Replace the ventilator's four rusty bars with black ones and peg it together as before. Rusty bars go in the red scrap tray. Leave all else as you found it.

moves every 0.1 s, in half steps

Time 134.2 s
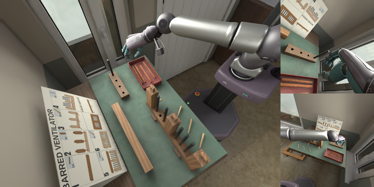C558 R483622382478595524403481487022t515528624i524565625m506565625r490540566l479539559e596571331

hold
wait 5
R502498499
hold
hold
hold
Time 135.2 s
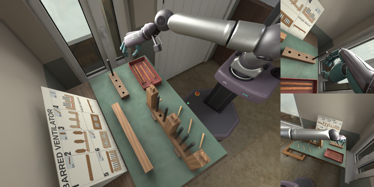C558 R482621382478595522403480489022t515528624i524565625m506565625r490540566l479539560e595571332

R501498502
R492494502498500501500e489508497
R478486502496500501500e477516500
R459476504494502502500e462522507
R443470504492502502500e446530516
R428466504488502503500e435538526
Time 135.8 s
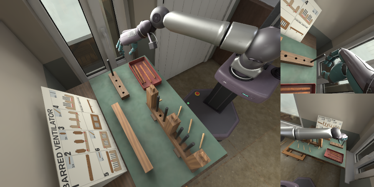C558 R476618382478596519403479490022t515528624i524565625m506565625r490540566l479539559e590574333

R418472505486500502500e423546537
R416482504485500498500e416552548
R418494505484498494500e415554558
R424510506485498490500e419556564
R435522507484498488500e425556570
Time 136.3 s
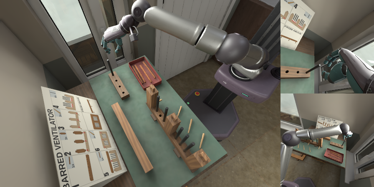C558 R459615382480598510402481492022t515528624i524565625m506565625r490540566l479539559e573584343

R448532507485498486500e435552569
R462536507485498486500e448546563
R475534507488498489500e461536551
R485526505491498492500
R494514502
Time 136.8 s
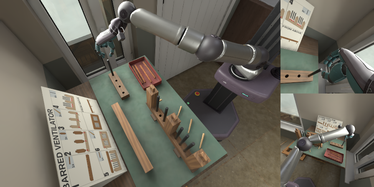C558 R451622383490599500401490492022t515528624i524565625m506565625r490540566l479539560e562593355

hold
R502500501499500498500
hold
hold
hold
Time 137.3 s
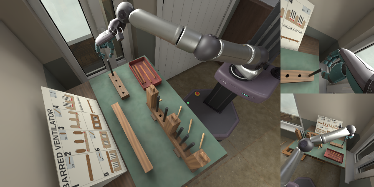C558 R450623383491600500401491492022t515528624i524565625m506565625r490540566l479539560e562594357

R503524497
R503548497
R503570495
R501570498e498524471
R503550497e498520478
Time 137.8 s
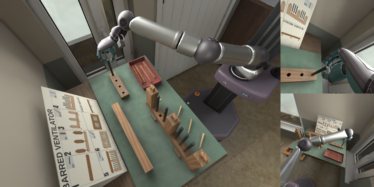C558 R450632383491600499401491492022t515528624i524565625m506565625r490540566l479539559e562597353

hold
hold
hold
hold
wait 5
Rt499504501i498498500m499496499
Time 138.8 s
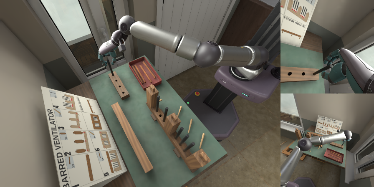C558 R450636383491600500401491492022t515528624i524565625m506565625r490540566l479539559e561598351

Rt500505500i498496499m499495498
Rt500505500i498495499m499495498
Rt501508499i499495499m499495498
Rt501507499i500496499m499496498
Rt501507499i500496499m499496499
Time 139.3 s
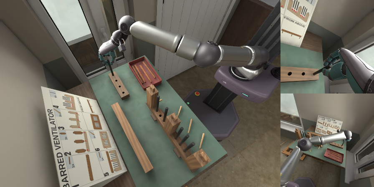C558 R450636383491600500401491492007t516537624i522559624m504558622r490540566l479539560e561598351

Rt501508498i500496498m499496498
Rt500509498i500496499m499496498
Rt500510497i500496499m500495498
Rt499510497m501495498
Rt499510497i499496499
Ri499495498
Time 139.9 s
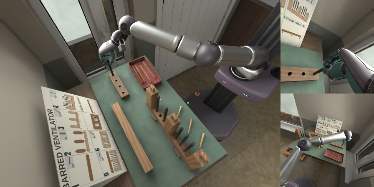C558 R450636383491600500401491492002t516540624i522557624m504557622r490540566l479539559e561598351

hold
hold
R502494499
R502488499
R502472499
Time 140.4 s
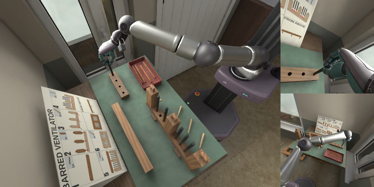C558 R450635382492600499401492492003t516540624i522557624m504557622r490540566l479539560e561598351

R504454501
R504442501
R504438499
R502454501
hold
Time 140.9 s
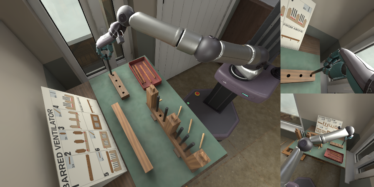C558 R450625383491600500401491492002t516540624i522557623m504557622r490540566l479539559e562595355

hold
R504496499
hold
hold
R522476475501498502500
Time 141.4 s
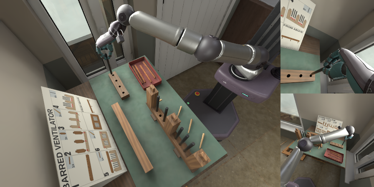C558 R451625382491600500401491492003t516540624i522557623m504557622r490540566l479539560e562594355

R544458450500494500500e533474449
R561458417500488500500e551466425
R571474402500480500500e559466416
R574490391501476498500e565466416
R575494388501474498500e569468421
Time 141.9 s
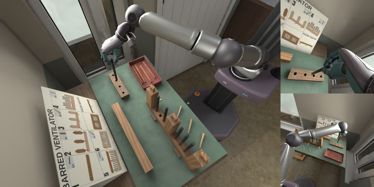C558 R463619364491600499402491481003t516540624i522557623m504557622r490540566l479539560e572588341

R575496386501474498500e571470429
R575496388501472498500e571474435
R575496388501472498500e572476441
R575498388501472498500e572478447
R575498386499474498500e573480451
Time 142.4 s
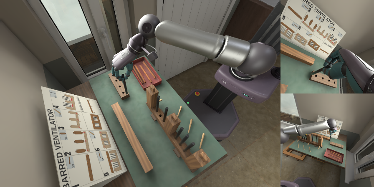C558 R478619340493600498408493462002t516540624i522557623m504557622r490540566l479539560e587582327

R575498386499474498500e571482456
R575496386499474498500e570484461
R575496388501472498500e569486465
R576498390501472498500e568486469
R580498395501472498500e569486473
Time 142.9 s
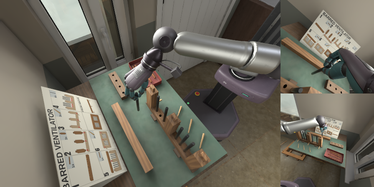C558 R494619316494600498417494445002t516540624i522557623m504557622r490540566l479539560e602578318

R588498422499476498500e575480480
R595498453500482500500e583476486
R596500493e586470495
R592502521e582468503
R577512534499498498500e566474505
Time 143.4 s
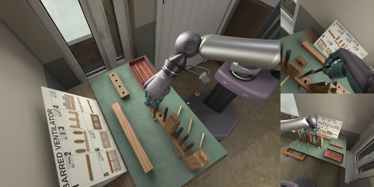C558 R513619310494600497423494437002t516540624i522557623m504557622r490540566l479539559e620573316

R560522534
R538520522
hold
R506502507
hold
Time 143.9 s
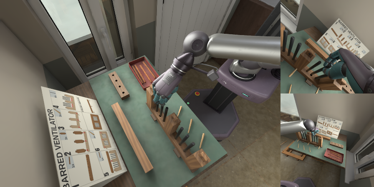C558 R519622314495600497423494437002t516540624i522557623m504557622r490540566l479539560e627570317

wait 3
R499498502
hold
hold
R499498504
hold
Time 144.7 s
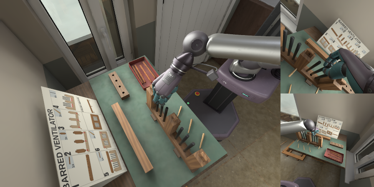C558 R519623314495600497423495436002t516540624i522557623m504557622r490540566l479539559e626570317

hold
hold
R501508502
R501514504
R501518504
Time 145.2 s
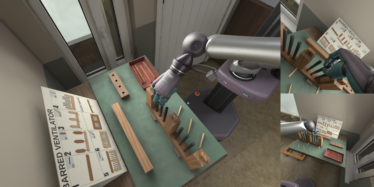C558 R519624314495600497423494436002t516540624i522557623m504557622r490540566l479539560e626570317

R501516504
R501516504
R501514502
R501510502
hold
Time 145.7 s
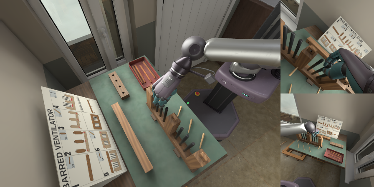C558 R519627314495600497423495436002t516540624i522557623m504557622r490540566l479539560e626571316

hold
hold
R501502502
R499506502
R499510502
R499510502
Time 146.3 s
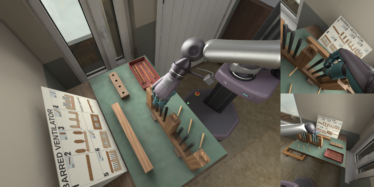C558 R519629314495600497423494436002t516540624i522557623m504557622r490540566l479539560e625571316

hold
hold
R501500502
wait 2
Rt500505498i500498499m500497499
Rt500499500i500499500m500499500
R501496502t500498500i500502500m500502500
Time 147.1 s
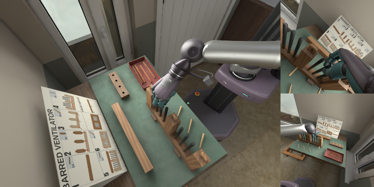C558 R519629314495600497423494437004t516538624i522557624m504558623r490540566l479539559e625571316

Rt500496500i500504500m500504500
Rt500490500i500508501m500508501
Rt499490500i501510502m501510502
Rt499493500i501505501m502505502
Ri501500501m502500502
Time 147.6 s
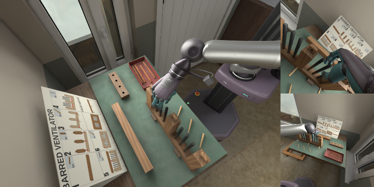C558 R519629314495600497423494436024t515528624i523567625m505568625r490540566l479539560e625571316

R501488502i501498500e503504495
R502468501499500502500e506500500
R502450501
R501438502499500504500
R501434502i500501500
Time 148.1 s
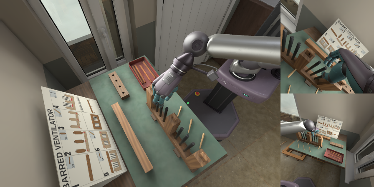C558 R519621314494600497423493437023t515528624i524565625m506565626r490540566l479539560e627570317

R501434502499500502500
R501446502499500502500e506492507
R501466504
hold
hold
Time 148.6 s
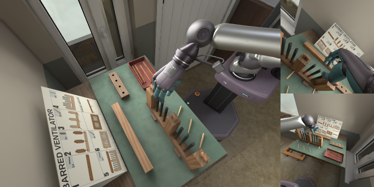C558 R519613314492600496423492437023t515528624i524566625m506565626r490540566l479539560e628568319

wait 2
Rt500499500i500502501m501501500
Rt500491502i500512503m500507501r500499505l500499501
Rt500477502i499526502m500519502r499501525l501497513
Rt500469500i498530499m498532501r496528551l499509538
Rt500469497i498527496m498527500r496561549l493541547
